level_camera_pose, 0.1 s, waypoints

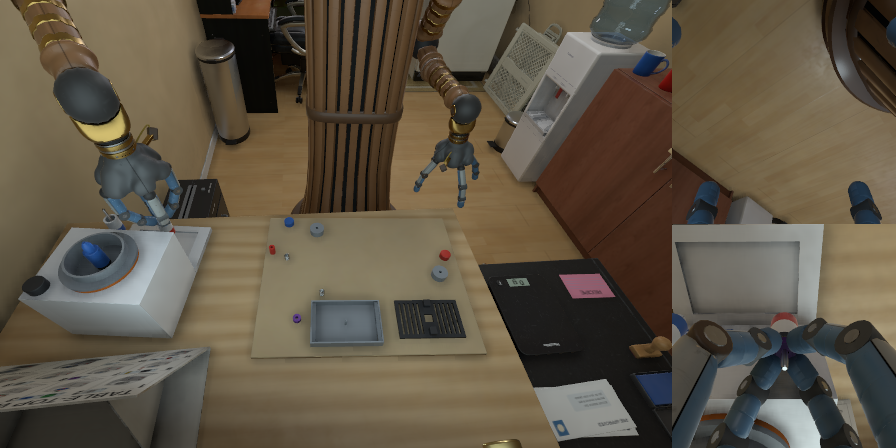R -382 543 475, 0 100 0, 68 0 -73, 13, tips 0 -16 178, 17 0 178, 0 17 178, -16 0 178. L 422 740 841, 11 99 0, -97 10 -22, 195, tips 0 110 179, 110 0 179, 0 -110 179, -110 0 179. Base. Camera 1492, 3 76 65, 100 -4 0
R405636369500600500568500427013t500500500i500500500m500500500r500500500 L606685460511599500403510478195t500500500i500500500m500500500r500500500 B500500500

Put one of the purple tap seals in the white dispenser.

R404636369500600500568500427000t500506496i492500496m500492496r508500495
